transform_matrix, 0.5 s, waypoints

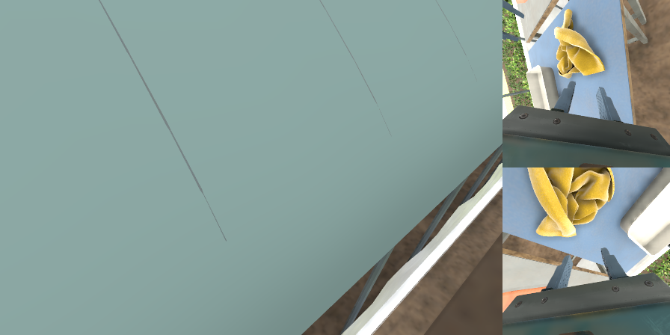R 594 -193 165, 39 1 -92, 61 75 26, 55. L 394 -1 130, 60 -32 -73, -64 36 -68, 40. Base. Camera 1500 -136 1065, -58 48 -66, 62 78 2
right matrix: -0.696 0.605 0.386 0.594 0.658 0.753 0.007 -0.193 -0.287 0.259 -0.922 0.165; gripper: 0.055
left matrix: -0.482 -0.635 0.604 0.394 -0.876 0.359 -0.322 -0.001 -0.013 -0.684 -0.729 0.130; gripper: 0.040
base: 0.000 0.000 0.000

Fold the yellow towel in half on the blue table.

right matrix: -0.696 0.605 0.386 0.594 0.658 0.753 0.006 -0.192 -0.287 0.258 -0.923 0.165
left matrix: -0.482 -0.635 0.603 0.394 -0.876 0.359 -0.322 -0.001 -0.012 -0.684 -0.730 0.130
base: -0.008 -0.020 0.000
